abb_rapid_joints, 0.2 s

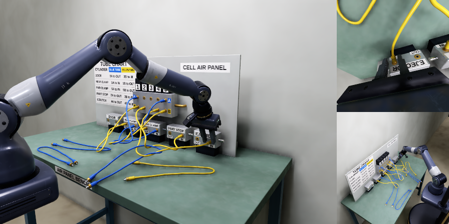R joints 27 64 47 15 49 -37, 700 -276 80, 40 2 -92, -4 100 1, 28. Torso joints 548. Base. Camera -146 -756 390, 76 62 -20, 63 -77 -1
MoveAbsJ [27.0,64.4,47.1,15.3,48.8,-37.3], vmax, fine, tool0;
g_MoveTo 28.2;
Set_torso [547.9];
Set_base [0.0,0.0,0.0];

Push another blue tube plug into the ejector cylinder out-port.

MoveAbsJ [27.5,61.4,49.7,15.4,49.4,-37.7], vmax, fine, tool0;
Set_base [-0.1,0.0,0.0];
